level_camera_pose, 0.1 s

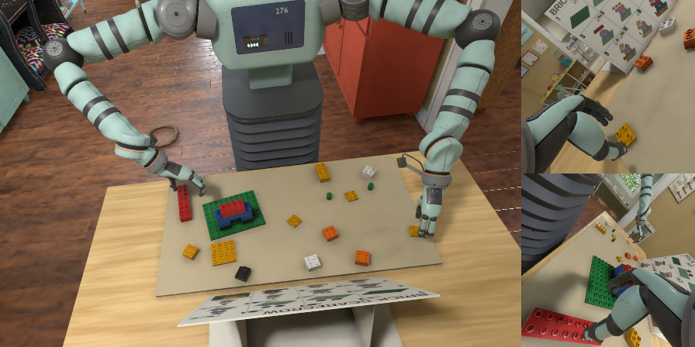R -261 725 599, 0 100 -1, 98 0 -19, 68, tips 13 -1 104, 17 79 105, 3 79 105. L 353 764 480, -1 100 0, 15 0 99, 40, tips 13 -13 104, 18 -65 105, 4 -65 105. Base. Camera 1594, -6 75 66, 100 8 0
R435681400500600499598500481068t500500500i500500500m500500500 L588691370499600500515500599040t500500500i500500500m500500500 B500500500

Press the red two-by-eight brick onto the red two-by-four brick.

R432684401500600499600500498068 L588691370499600500515500599041
